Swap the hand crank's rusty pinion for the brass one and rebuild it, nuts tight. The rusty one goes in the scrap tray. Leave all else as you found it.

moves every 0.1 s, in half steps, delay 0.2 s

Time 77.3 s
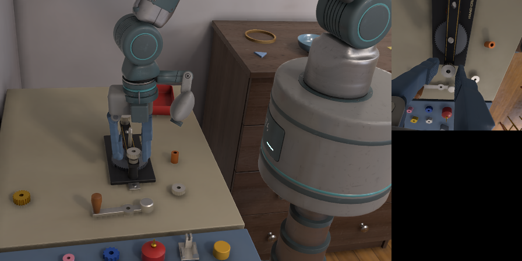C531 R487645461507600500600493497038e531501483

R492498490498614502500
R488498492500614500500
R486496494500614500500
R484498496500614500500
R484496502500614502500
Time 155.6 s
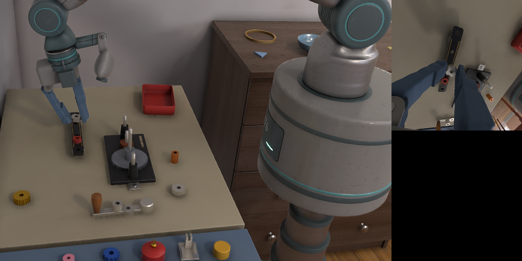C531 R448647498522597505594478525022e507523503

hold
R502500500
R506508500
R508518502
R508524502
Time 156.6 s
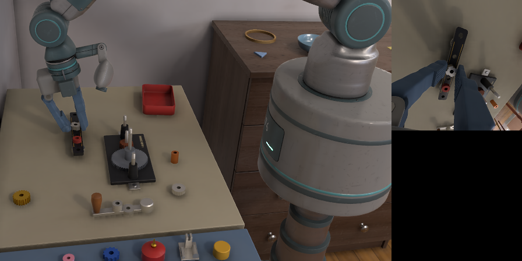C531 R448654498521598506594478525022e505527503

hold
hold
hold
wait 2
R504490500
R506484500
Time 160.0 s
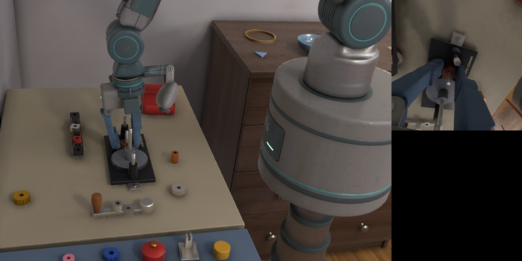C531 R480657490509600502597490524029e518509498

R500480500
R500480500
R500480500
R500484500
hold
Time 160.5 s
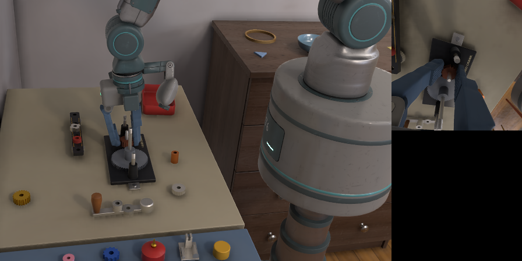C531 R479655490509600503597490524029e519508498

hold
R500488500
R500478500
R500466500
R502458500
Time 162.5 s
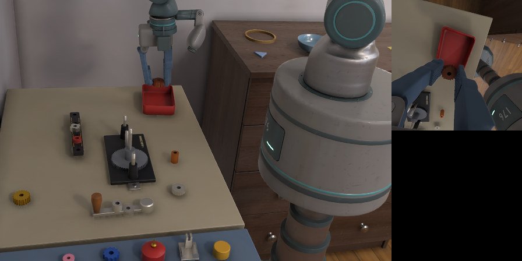C531 R494643545508600500599492512029e533495530

R502514502502500500500
R502502498
hold
hold
hold
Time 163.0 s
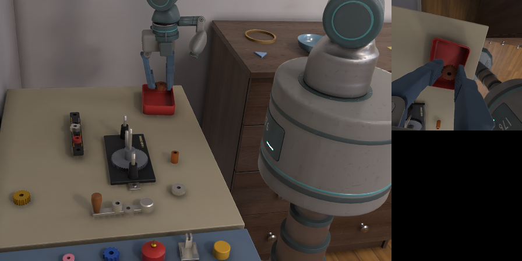C531 R495648550509600501599491511029e530499535

R506516498500488500500
R508534498500480500500
R508542498500484502500
R504536498
R502526498
R502516498500500500509
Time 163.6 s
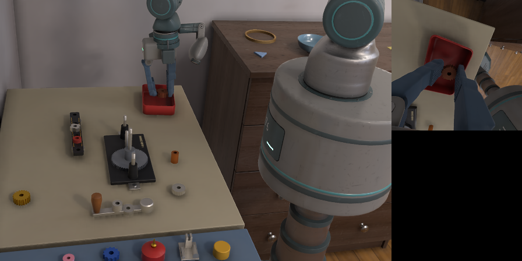C531 R496654550508600502598491520029e527503537

R502506498
R502500498500500500510
R502498498500500500506
hold
hold
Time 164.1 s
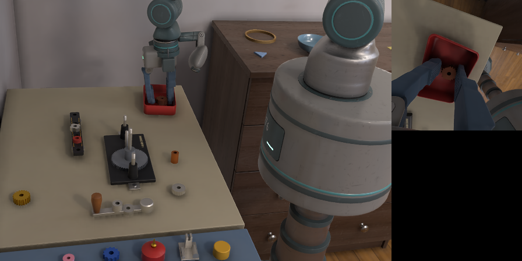C531 R496659549508600502598492521039e524506538

hold
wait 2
R504490500
R506480500
R506466500
R504456498
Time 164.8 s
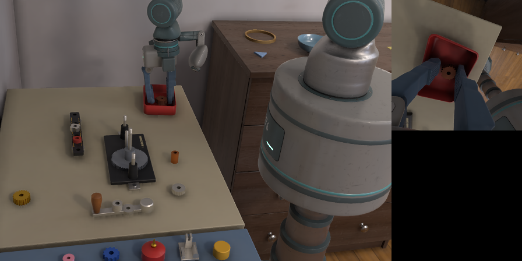C531 R496658550508600501597492521036e524506538

R500446498
R498440496
R492442482500506500500
R482448462500512500500
R466468432498522498500
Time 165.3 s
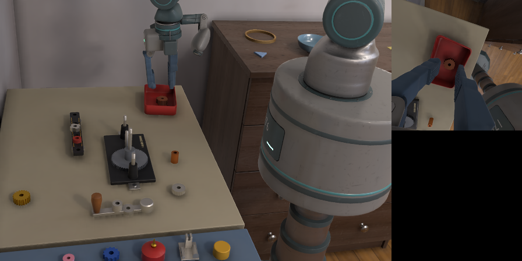C531 R496646549508600501598492520036e532498535

R455484410496530498500
R449496398496536498500
R447498396496536498500
R447500396494536500500
R447500396494536500500
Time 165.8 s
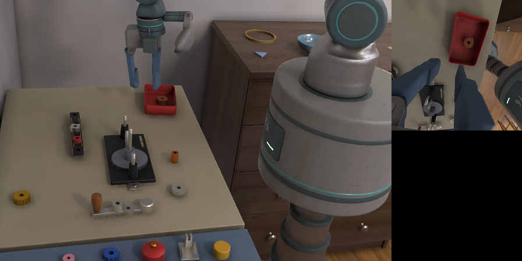C531 R486640529510600498599490497036e532495524

R447500394494536500500
R445498394494536500500
R445498396494536502500
R445498396494538502500
R447500396494538502500
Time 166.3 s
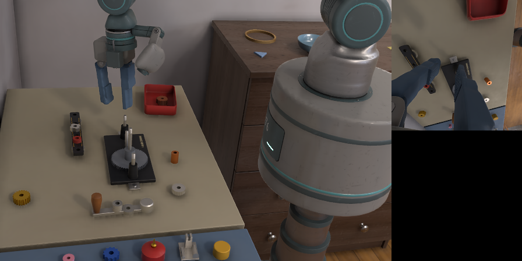C531 R471640502509599491593489466036e525500512

R445500396494536502500
R445500398494536502500
R443498398494536502500
R445498398494536502500
R445498398496536504500
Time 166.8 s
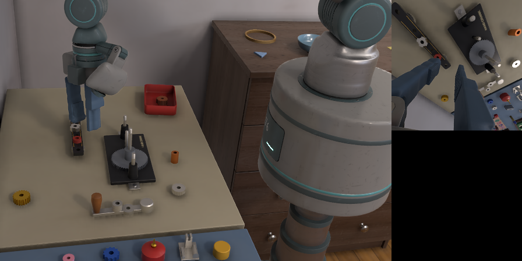C531 R457640475505599486577487438036e520507499

R443498398496538504500
R443500398494538504500
R445502398494536504500
R447504404496534504500
R456520424496526504500
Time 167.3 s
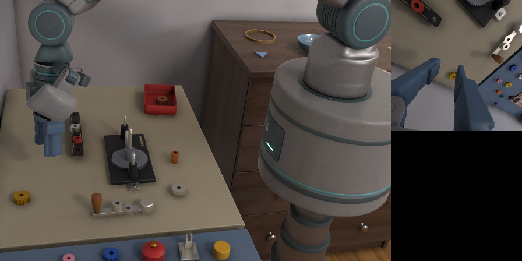C531 R442640449498598482554486417036e515517487

R470536452496518504500
R486546480498510502500
R496544494
R502536502
R502524502
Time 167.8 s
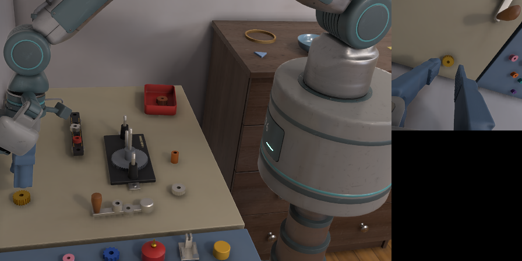C531 R434648434493598482538486409036e511529477

R502510504
R502504502
hold
hold
hold
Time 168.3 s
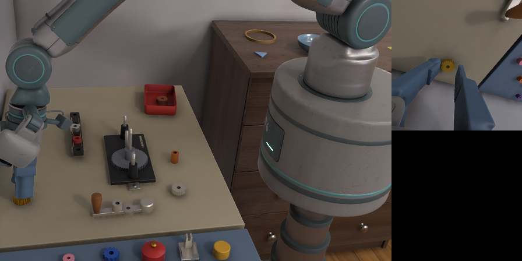C531 R434653434493598481538485409036e509533477

hold
R502498504
R502496506
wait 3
R504512502
R504524502
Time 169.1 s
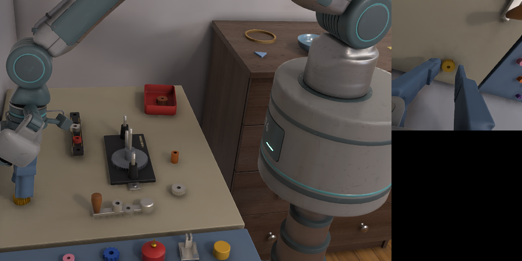C531 R434653434493598481538485409036e509533477

R504526502
R502516502500500502497
R502508502
R502504504500500500486
hold
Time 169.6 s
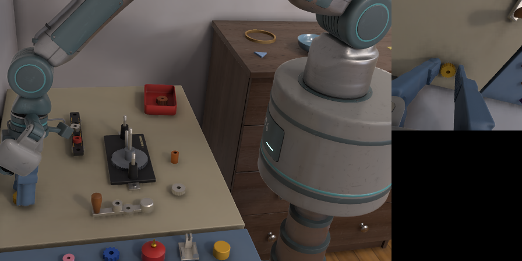C531 R434658434493598481539486409036e508535476

R500498506
hold
R502498504498500500493
hold
R502498502500500500500
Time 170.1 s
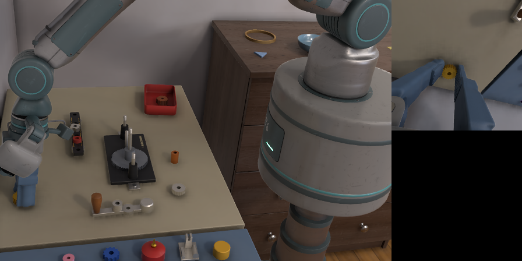C531 R434659435493598481539486409028e508536476

R502498502500500500504
hold
R502496502
R502492502
R502484502
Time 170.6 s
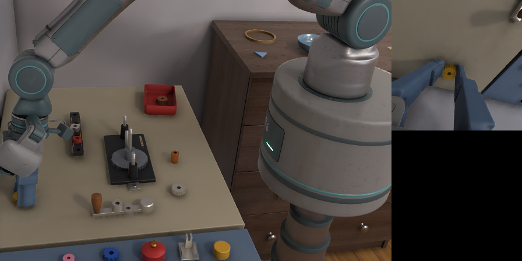C531 R434659435493598481539485409028e508536477

R502474504
R510460512500492500500
R522450526500482500500
R542452550500466500500
R558464570500450500500
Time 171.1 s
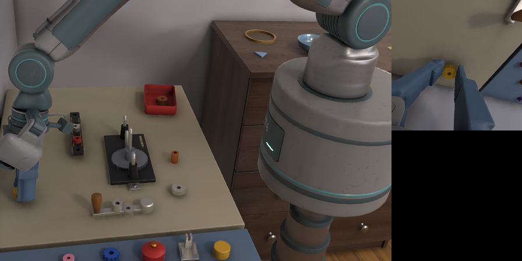C531 R435655436493598481540485410028e509533478

R568472582500442500500
R570476582502440498500
R570478582502440498500
R569478584502440498500
R569478586500440498500
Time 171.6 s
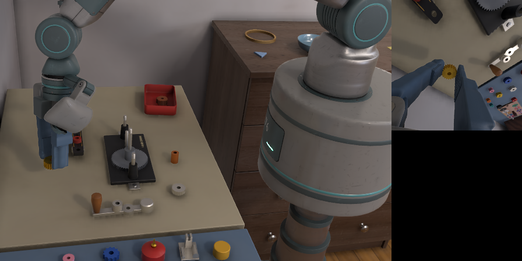C531 R449646452501598479574486434028e514517487

R569478584500438498500
R569478584502438500500
R569478584502440500500
R568480582502440498500
R562486578502444498500
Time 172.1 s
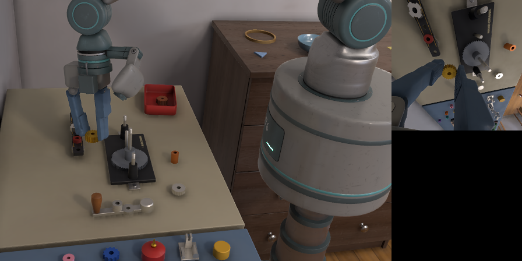C531 R466641474511598483597486482028e521506498

R548506558502458498500
R530526536502474500500
R514530516
R504518506
R502506500500500500500
